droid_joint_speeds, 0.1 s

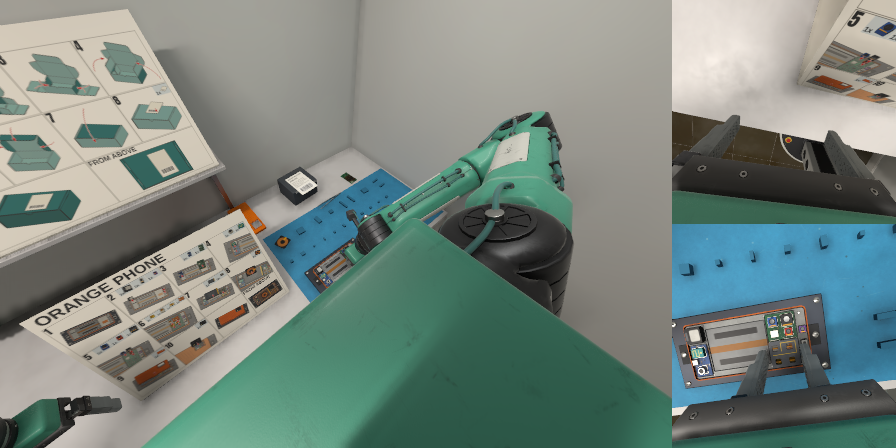R joints 59 78 -109 138 29 -61 81, 329 -330 35, 26 -1 -96, -2 -100 0, 41. L joints 21 71 -35 137 69 -94 56, 365 333 154, 0 0 -100, 2 -100 0, 110. Torso joints 708. Base. Head -42 53. Camera 108 -49 689, 44 -40 -80, -67 -75 0

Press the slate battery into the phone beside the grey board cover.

[0.18, 0.26, 0.07, 0.06, 0.40, 0.14, -0.70, 0.63, 0.00, 0.00, 0.00, 0.00, 0.00, 0.00, 0.00, 0.00, 0.000, 0.000, 0.000, 0.00, 0.00, 0.00]
